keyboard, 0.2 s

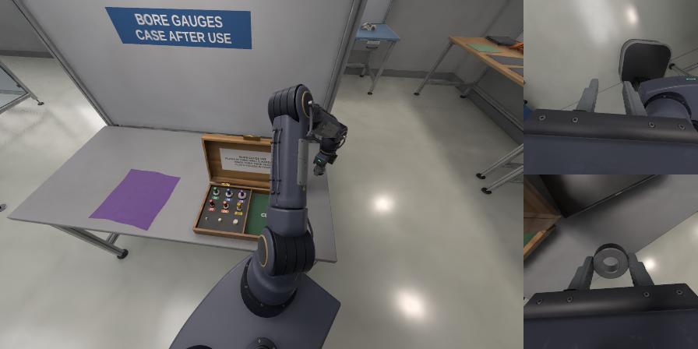R 272 658 555, 0 100 0, 65 0 76, 51. L -438 435 -188, 0 100 0, 63 0 77, 36. Base. Head -51 51. Camera 789, 0 78 62, 100 0 0

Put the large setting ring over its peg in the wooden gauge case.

R> a19 r1 s41 q1 x10
